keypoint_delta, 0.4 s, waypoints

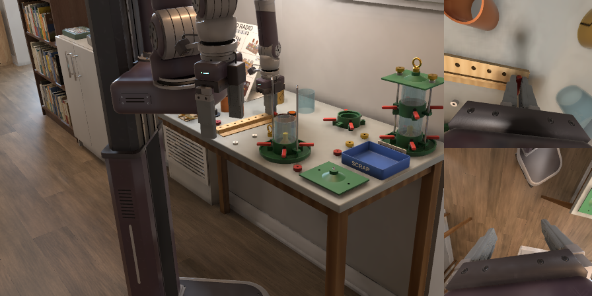R -19 354 887, 0 100 0, 50 0 87, 94. L 139 656 1725, 0 100 0, 84 0 55, 11. Base. Camera 686, -2 42 91, 100 6 0

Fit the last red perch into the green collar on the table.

R500500500 L500488500491500494509500506 B500500500
